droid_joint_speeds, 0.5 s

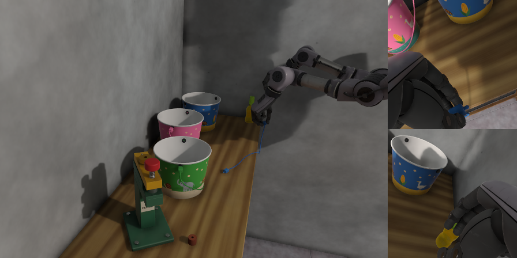R joints 46 -15 60 -8 -65 10, 726 -108 200, 6 15 -99, 100 0 7, 26, tips 15 26 124, 22 67 126, 5 67 125, -11 40 66, -27 38 59. L joints 49 -18 41 -19 -73 44, 674 83 116, -22 -25 -94, -85 -42 31, 8, tips 15 -32 125, 21 -55 126, 5 -56 125, -12 -43 56, -28 -40 51. Torso joints 536. Base. Camera 249 1289 627, 50 -76 -41, -83 -56 4

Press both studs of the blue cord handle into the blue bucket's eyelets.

[0.00, 0.00, 0.00, 0.00, 0.00, 0.00, 0.73, 0.000, 0.000, 0.000, 0.000, 0.000, 0.000, 0.000, 0.000, 0.000, 0.000, 0.000, 0.000, 0.000, 0.000, 0.000, 0.04, -0.01, -0.04, 0.04, -0.01, 0.00, 1.00, 0.000, 0.000, 0.000, 0.000, 0.000, 0.000, 0.000, 0.000, 0.000, 0.000, 0.000, 0.000, 0.000, 0.000, 0.000, 0.000, 0.000, 0.000, 0.000]
